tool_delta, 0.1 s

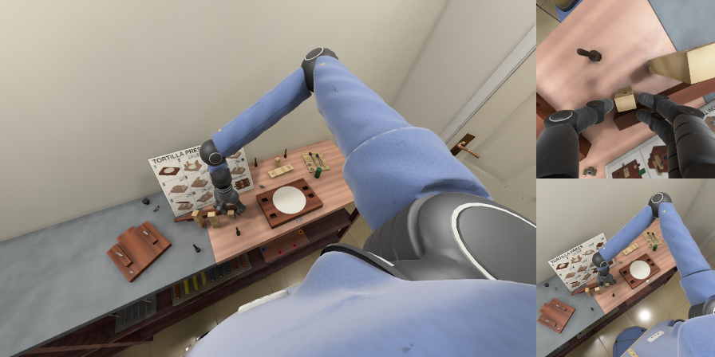R -178 759 449, 0 100 0, -96 0 27, 39, tips 0 -32 176, 15 30 178, -15 30 178. Base. Head -30 49. Camera 1695, 0 76 66, 100 0 0

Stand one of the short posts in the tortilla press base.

R500500500500500500495t500504500i500497500m500497500 B500500500
